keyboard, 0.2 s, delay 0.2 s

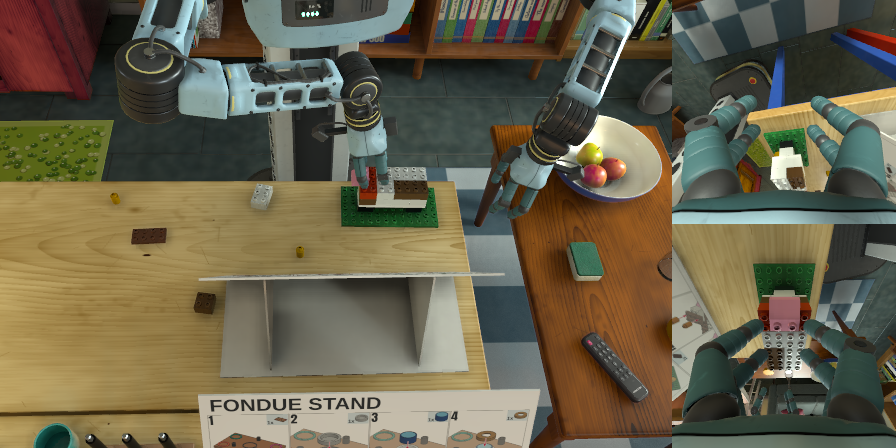R 100 878 719, 21 98 0, -1 0 100, 40, tips 19 -28 131, 19 28 131, -19 27 130, -19 -27 130. L 352 920 696, -20 98 4, -20 0 -98, 55, tips 18 35 131, 19 -36 131, -19 -36 131, -19 35 131. Base. Camera 1001, 3 83 56, 100 -4 0

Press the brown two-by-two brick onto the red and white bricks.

R> a48 r7 s28
